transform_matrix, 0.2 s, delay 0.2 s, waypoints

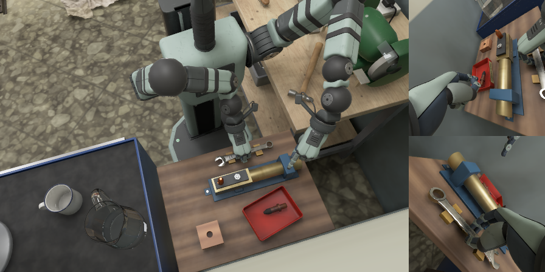R 367 6 18, 2 -2 -100, 100 -5 2, 14, tips 13 25 104, 20 51 106, 5 52 106, -8 34 51. L 471 136 139, -1 0 -100, -66 75 1, 0, tips 28 -66 79, 24 -90 104, 5 -34 54, -8 -32 49. Base. Camera 664 -186 937, -40 9 -91, 35 93 -6
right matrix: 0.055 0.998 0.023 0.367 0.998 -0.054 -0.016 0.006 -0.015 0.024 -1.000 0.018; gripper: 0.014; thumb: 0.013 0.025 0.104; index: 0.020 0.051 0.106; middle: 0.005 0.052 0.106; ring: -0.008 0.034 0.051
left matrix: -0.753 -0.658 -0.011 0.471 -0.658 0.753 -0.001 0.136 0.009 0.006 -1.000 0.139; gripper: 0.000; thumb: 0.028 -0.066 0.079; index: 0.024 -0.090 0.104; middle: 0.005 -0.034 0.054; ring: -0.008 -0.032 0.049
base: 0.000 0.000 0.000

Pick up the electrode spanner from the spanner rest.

right matrix: 0.052 0.998 0.024 0.367 0.999 -0.051 -0.011 0.007 -0.010 0.024 -1.000 0.035; gripper: 0.000; thumb: 0.014 0.034 0.102; index: 0.019 0.047 0.104; middle: 0.005 0.048 0.104; ring: -0.008 0.035 0.048
left matrix: -0.753 -0.658 -0.010 0.471 -0.658 0.753 -0.002 0.136 0.009 0.006 -1.000 0.139; thumb: 0.027 -0.066 0.080; index: 0.024 -0.094 0.102
